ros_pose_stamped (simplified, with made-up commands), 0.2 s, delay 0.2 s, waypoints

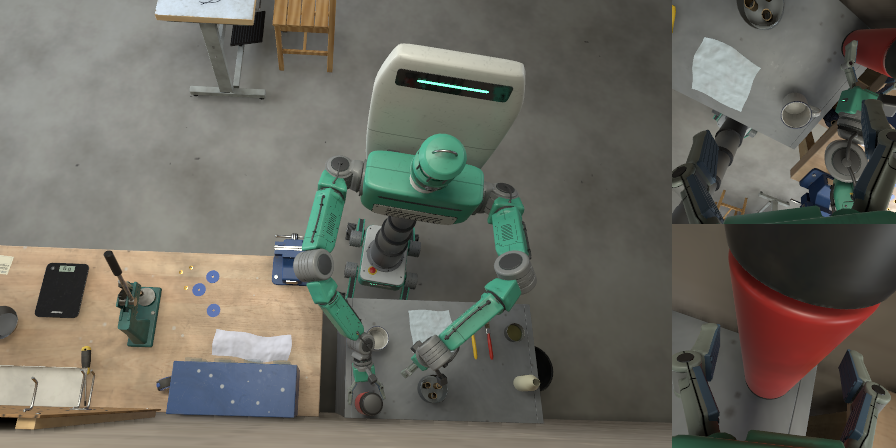R 750 -59 118, 82 26 -50, 30 -95 0, 102. L 606 67 331, 0 0 -100, 80 -60 0, 116. Base. Camera 785 -237 1865, -36 -2 -93, -16 99 4
right_pose: {position: {x: 0.7500, y: -0.0587, z: 0.1180}, orientation: {x: -0.856, y: -0.133, z: -0.494, w: 0.077}}
right_gripper: {position: 0.1020}
left_pose: {position: {x: 0.6062, y: 0.0668, z: 0.3312}, orientation: {x: -0.895, y: -0.445, z: 0.000, w: 0.002}}
left_gripper: {position: 0.1160}
base: {forward: 0.0000, left: 0.0000, turn_left: 0.000}

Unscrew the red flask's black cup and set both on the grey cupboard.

right_pose: {position: {x: 0.7745, y: -0.0507, z: 0.1025}, orientation: {x: -0.858, y: -0.132, z: -0.490, w: 0.080}}
left_pose: {position: {x: 0.6059, y: 0.0667, z: 0.3313}, orientation: {x: -0.895, y: -0.447, z: 0.000, w: 0.002}}
base: {forward: 0.0001, left: 0.0004, turn_left: 0.000}
